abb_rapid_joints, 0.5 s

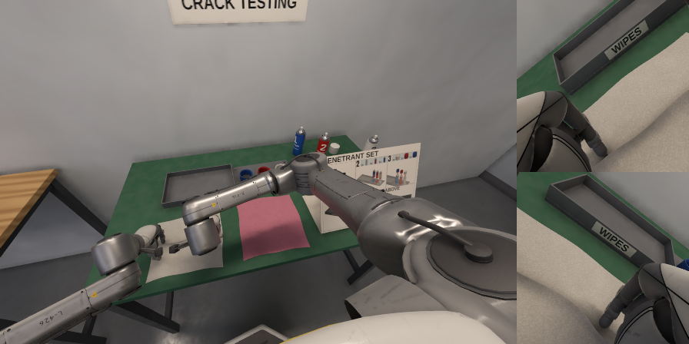R joints 61 25 -80 105 -152 93 -77, 498 11 21, -4 1 -100, 98 -20 -4, 27, tips 14 20 134, 16 80 136, 6 47 80, -11 43 72. L joints 31 53 -68 121 14 -66 71, 532 183 20, -4 1 -100, -98 20 4, 28, tips 13 -19 134, 16 -79 135, 7 -47 81, -11 -43 71. Torso joints 831. Base. Head -22 44. Camera 132 -29 684, 66 -27 -70, -37 -93 0
T_ROB_R: MoveAbsJ [60.5,24.9,-79.7,104.6,-151.9,93.0,-76.7], vmax, fine, tool0;
T_ROB_R: g_MoveTo 27.4;
T_ROB_R: Set_thumb [13.5,19.6,133.8];
T_ROB_R: Set_index [16.3,79.8,135.5];
T_ROB_R: Set_middle [6.4,46.6,80.4];
T_ROB_R: Set_ring [-10.7,43.3,71.8];
T_ROB_L: MoveAbsJ [31.3,52.7,-68.4,121.1,13.8,-66.3,71.0], vmax, fine, tool0;
T_ROB_L: g_MoveTo 27.7;
T_ROB_L: Set_thumb [13.4,-19.1,134.3];
T_ROB_L: Set_index [16.4,-79.0,135.5];
T_ROB_L: Set_middle [6.8,-47.1,80.6];
T_ROB_L: Set_ring [-11.0,-43.0,71.1];
Set_torso [831.3];
Set_base [0.0,0.0,0.0];
Set_head [-21.9,44.0];

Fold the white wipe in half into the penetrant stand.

T_ROB_R: MoveAbsJ [63.0,24.5,-83.7,103.9,-153.2,91.7,-73.1], vmax, fine, tool0;
T_ROB_R: g_MoveTo 16.9;
T_ROB_R: Set_thumb [15.1,26.1,134.8];
T_ROB_R: Set_index [16.6,70.5,135.6];
T_ROB_R: Set_middle [6.3,47.6,80.2];
T_ROB_R: Set_ring [-10.6,43.3,71.1];
T_ROB_L: MoveAbsJ [30.3,51.7,-68.1,118.9,10.1,-63.9,71.5], vmax, fine, tool0;
T_ROB_L: g_MoveTo 15.8;
T_ROB_L: Set_thumb [15.2,-27.7,134.1];
T_ROB_L: Set_index [16.6,-70.0,135.5];
T_ROB_L: Set_middle [6.7,-46.6,80.5];
T_ROB_L: Set_ring [-11.0,-43.6,70.7];
Set_torso [832.5];
Set_base [0.0,0.2,0.0];
